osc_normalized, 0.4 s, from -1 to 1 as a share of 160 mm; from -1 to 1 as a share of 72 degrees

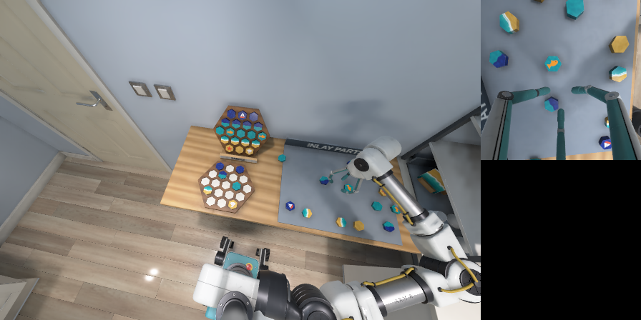R 544 -354 81, -1 0 -100, -85 53 1, 52, tips 0 -32 199, 28 16 199, -28 16 200. Base. Camera 130 8 880, 46 13 -88, 26 -97 -1

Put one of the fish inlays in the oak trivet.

[0.075, -0.298, -0.055, 0.003, -0.005, -0.011, 0.41, 0.000, 0.000, 0.000, 0.000, 0.000, 0.000, 0.000, 0.000, 0.000, 0.000, 0.000, 0.000]
